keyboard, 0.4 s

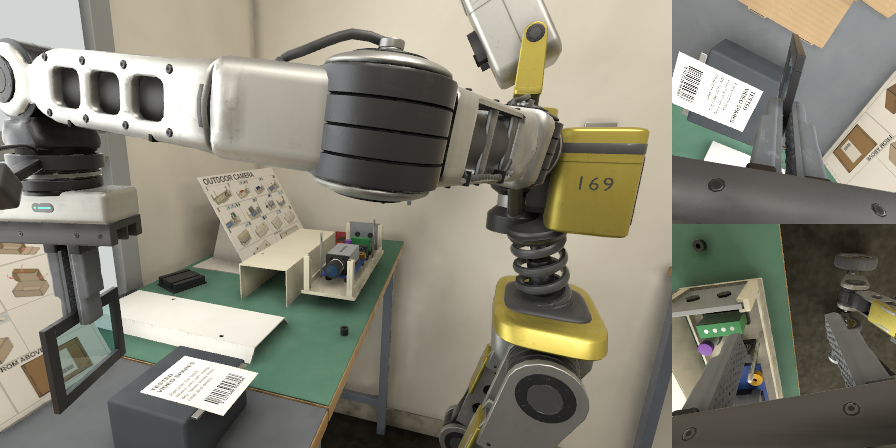R 179 166 1019, 0 100 0, 98 0 -20, 64. L -248 166 319, 0 100 1, -100 0 4, 5. Base. Camera 368, 0 23 97, 100 -2 0

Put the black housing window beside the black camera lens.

L> d36 r3 w60 e16 x5
